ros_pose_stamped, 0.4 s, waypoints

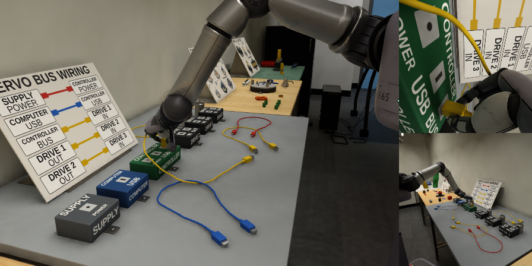R 520 -392 884, -35 -58 -73, 83 -55 4, 5, tips 12 27 104, 14 52 105, 6 37 56, -9 35 50. Base. Camera 589 535 1209, -18 -93 -31, -98 19 0
pose: {position: {x: 0.5201, y: -0.3917, z: 0.8841}, orientation: {x: 0.823, y: 0.435, z: -0.311, w: 0.189}}
gripper: {position: 0.0049}
thumb: {thumb_x: 0.0118, thumb_y: 0.0270, thumb_z: 0.1040}
index: {index_x: 0.0136, index_y: 0.0521, index_z: 0.1055}
middle: {middle_x: 0.0056, middle_y: 0.0368, middle_z: 0.0563}
ring: {ring_x: -0.0086, ring_y: 0.0351, ring_z: 0.0499}
base: {forward: 0.0000, left: 0.0000, turn_left: 0.000}

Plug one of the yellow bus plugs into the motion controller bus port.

pose: {position: {x: 0.5192, y: -0.3913, z: 0.8832}, orientation: {x: 0.823, y: 0.435, z: -0.311, w: 0.188}}
gripper: {position: 0.0128}
thumb: {thumb_x: 0.0133, thumb_y: 0.0211, thumb_z: 0.1041}
index: {index_x: 0.0120, index_y: 0.0573, index_z: 0.1051}
middle: {middle_x: 0.0056, middle_y: 0.0364, middle_z: 0.0619}
ring: {ring_x: -0.0085, ring_y: 0.0334, ring_z: 0.0586}
base: {forward: -0.0001, left: 0.0001, turn_left: 0.000}
